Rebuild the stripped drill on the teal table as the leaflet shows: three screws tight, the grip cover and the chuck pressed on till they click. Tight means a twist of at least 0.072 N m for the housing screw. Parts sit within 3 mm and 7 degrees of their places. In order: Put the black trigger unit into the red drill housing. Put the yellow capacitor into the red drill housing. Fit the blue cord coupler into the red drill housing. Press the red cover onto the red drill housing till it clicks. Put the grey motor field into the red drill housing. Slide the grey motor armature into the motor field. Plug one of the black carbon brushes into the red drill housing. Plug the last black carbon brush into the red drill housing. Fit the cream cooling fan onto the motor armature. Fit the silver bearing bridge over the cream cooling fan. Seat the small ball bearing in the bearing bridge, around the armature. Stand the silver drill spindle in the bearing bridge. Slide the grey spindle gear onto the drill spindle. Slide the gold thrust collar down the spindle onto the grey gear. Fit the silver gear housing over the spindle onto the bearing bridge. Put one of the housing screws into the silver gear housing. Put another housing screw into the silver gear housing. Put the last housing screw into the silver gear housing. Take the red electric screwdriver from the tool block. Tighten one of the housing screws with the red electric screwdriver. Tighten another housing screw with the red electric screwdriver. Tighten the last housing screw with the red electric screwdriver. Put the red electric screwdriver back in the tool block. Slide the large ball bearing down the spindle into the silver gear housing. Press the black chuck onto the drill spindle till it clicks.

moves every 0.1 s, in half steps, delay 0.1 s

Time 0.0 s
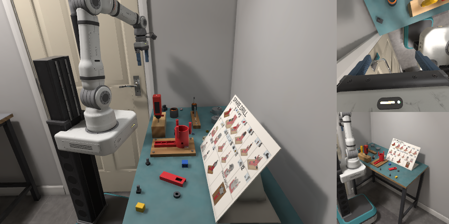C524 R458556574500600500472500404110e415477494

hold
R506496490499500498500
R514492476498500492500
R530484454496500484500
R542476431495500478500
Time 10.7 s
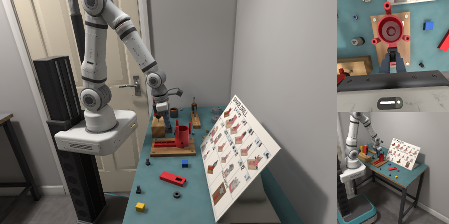C524 R494619463516599499497500400013e436480476

R502554499
R498526501
hold
hold
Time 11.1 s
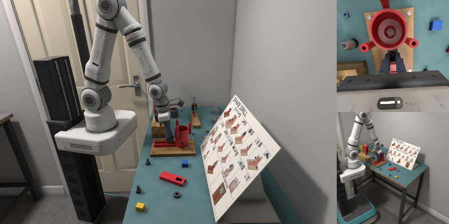C524 R494624464517599499497499400013e444483474

hold
R502502499
R505506502
R505508502
R503510501
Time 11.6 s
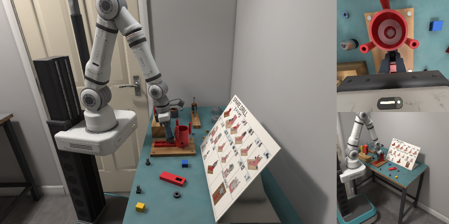C524 R495625464517599499497499400013e446484474

R500512500
R500512500
R500512500
R500512500
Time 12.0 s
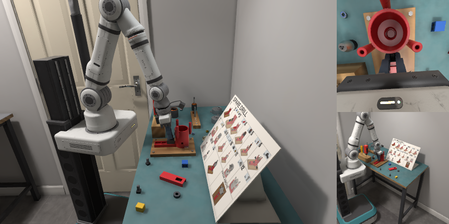C524 R495627464517599499497499400013e448485473

R500500500
hold
hold
hold
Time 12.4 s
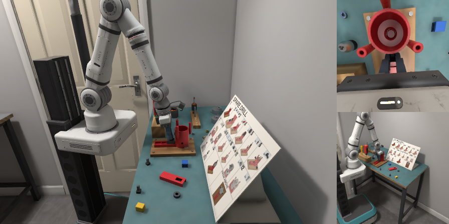C524 R495627464517599499497499400013e448485473

hold
hold
R500496500
R500494500
R498494501
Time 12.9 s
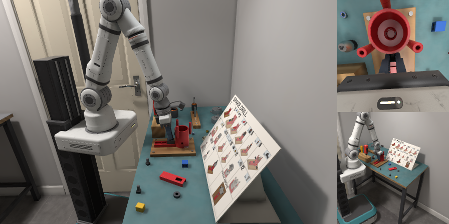C524 R495627464517599499497499400013e448485473

R498498501500498500500
hold
hold
R499498498
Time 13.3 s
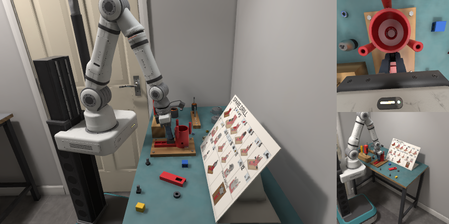C524 R495627464517599499498499400013e447484473

hold
hold
R500504500
R500508500
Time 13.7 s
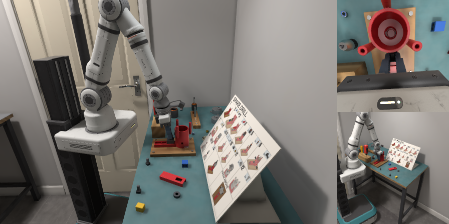C524 R495627464517599499498499400013e447484473

R500510500
R500512500
R500500500
hold
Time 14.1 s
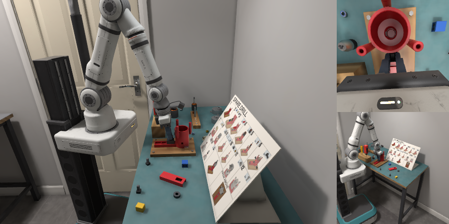C524 R495627464517598499497499400013e448485473

hold
hold
hold
hold
hold
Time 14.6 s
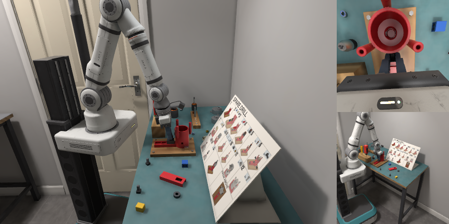C524 R495627464517599499497500400013e448485473

R500502500501500502500
R500504500
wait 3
R500506500
R501506502
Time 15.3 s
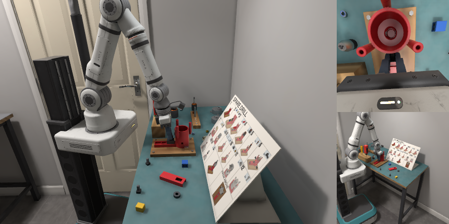C524 R495627464517599499497500400013e448485473

R501504502
R502504499
R501504497
R499506498
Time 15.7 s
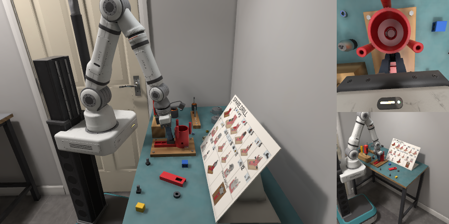C524 R495627464516599500498500400013e448485473

hold
R497506499
hold
R496506502
hold
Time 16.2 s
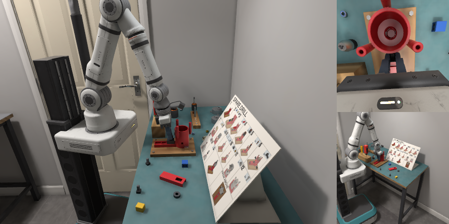C524 R495627464517599499497500400013e448485473

R497504504
R499504503
R501506502
R504506503
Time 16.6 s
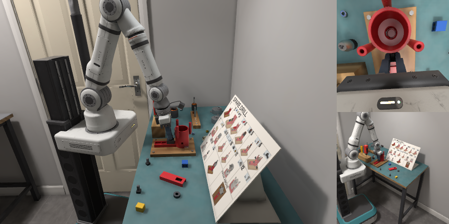C524 R495627464517599499497500400013e448485473

R503504501
R506504499
R505504497
hold
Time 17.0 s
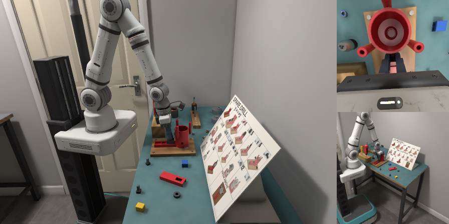C524 R496627464516599499498500400013e449485473

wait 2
R500506500
hold
R500508500
hold
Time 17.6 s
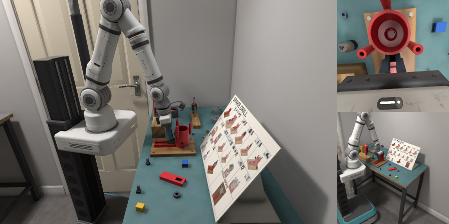C524 R496627464517599499497500400013e449485473

R498506496
R495506496
R494506494
R493508495
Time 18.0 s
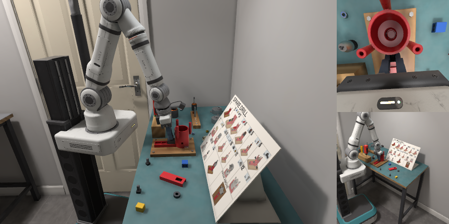C524 R495627464517599500498500400013e448485473

R490508494
R488508495
R488508495
hold
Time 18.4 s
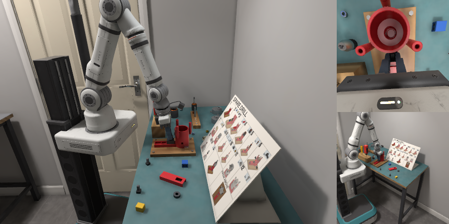C524 R494628464517598500497500400013e448485473

hold
R498506496
R499504498
R499504498
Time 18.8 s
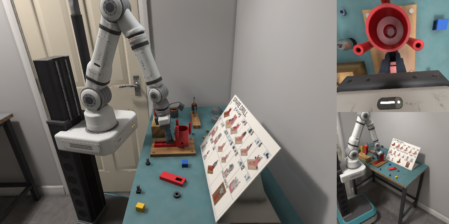C524 R494629464516599500497500400013e449485473

R499504498500500500500
R499504498502502499500
R500506500
R500506500
